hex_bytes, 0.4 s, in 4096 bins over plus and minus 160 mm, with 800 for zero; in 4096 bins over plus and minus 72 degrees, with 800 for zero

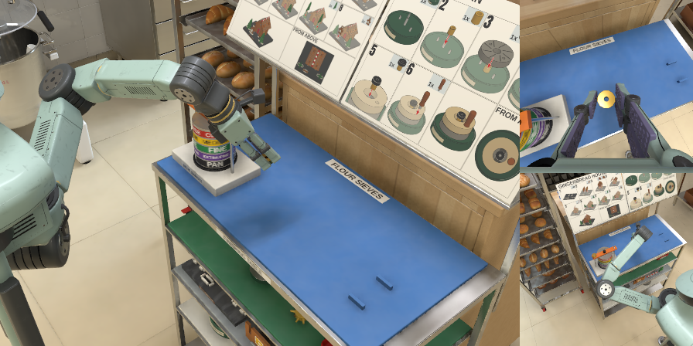R 11 766 1018, 55 82 17, 30 0 -95, 29. Camera 962, 0 63 78, 100 0 0

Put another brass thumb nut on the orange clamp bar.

7193F66068577FA780FF3
